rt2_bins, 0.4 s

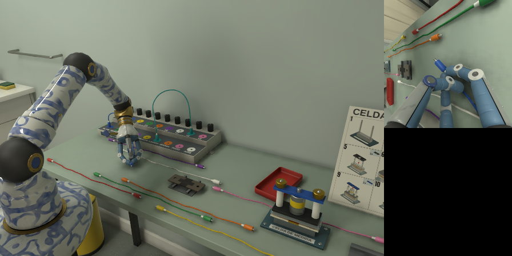R 465 35 22, -46 -53 -71, 48 52 -71, 9, tips 0 22 120, 9 -1 142, -6 -4 140. Base. Camera -262 -752 626, 75 52 -41, 55 -83 -5

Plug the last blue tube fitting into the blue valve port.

0 137 136 183 157 103 130 238 128 128 128 128 128 128 128 128 128 128 128 128
